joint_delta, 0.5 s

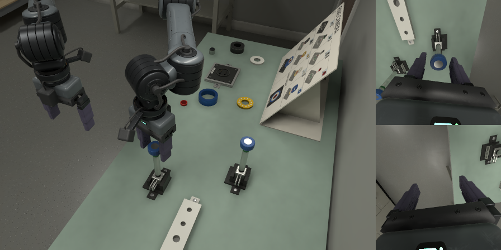R joints 10 -8 -43 84 6 -97 38, 385 70 1048, 0 0 -100, 0 100 0, 94. L joints -3 -8 26 99 -67 -97 -156, 366 289 1012, 0 0 -100, -27 -96 0, 55. Torso joints 726. Base. Camera 761 533 1563, -65 -26 -72, -38 92 0

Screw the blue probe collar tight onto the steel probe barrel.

R500500500499500501500500 L541471504524603437528500 B500500500
